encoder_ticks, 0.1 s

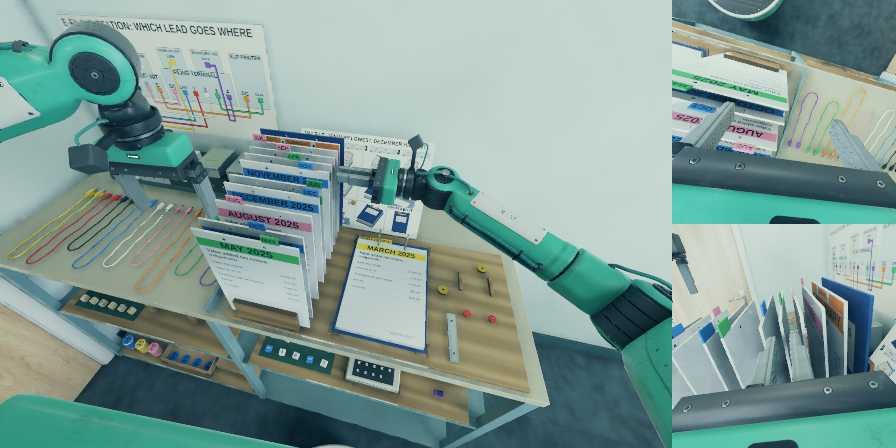R joints 62 27 -67 87 -37 32 -76, 653 80 318, 9 100 0, 100 -9 0, 14. L joints 115 69 -94 124 109 -101 57, 435 324 379, 0 0 -100, 0 100 0, 110. Torso joints 705. Base. Camera 136 14 679, 70 11 -70, 16 -99 0
2757,2353,1283,3038,1624,2410,1184,14,3355,2834,983,3464,3284,899,2696,110,705,0,0,2048

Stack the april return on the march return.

2761,2333,1278,3026,1618,2403,1187,14,3355,2834,983,3464,3284,900,2696,110,705,0,0,2048
